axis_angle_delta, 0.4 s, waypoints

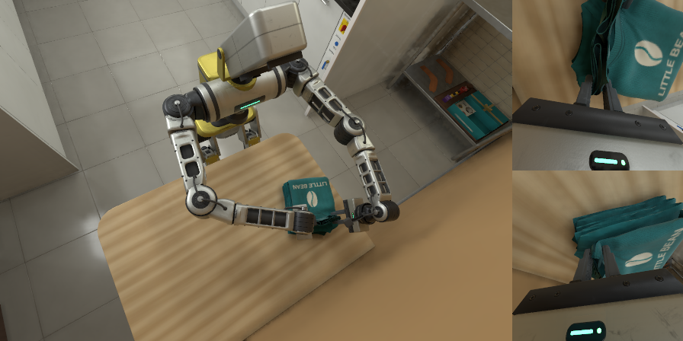R 518 12 887, -4 35 -94, -91 36 18, 20. L 567 135 890, -27 -23 -94, -92 36 18, 20. Base. Camera 552 -329 1768, -30 30 -91, 50 86 12

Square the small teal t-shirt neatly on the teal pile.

right position: 0.9 -0.4 0.2; rotation: -0.35 -0.94 -0.01 2.9; gripper: 3.6
left position: 0.9 -0.3 0.2; rotation: -0.33 -0.94 0.01 2.9; gripper: 3.7
base: 0.0 0.0 0.0
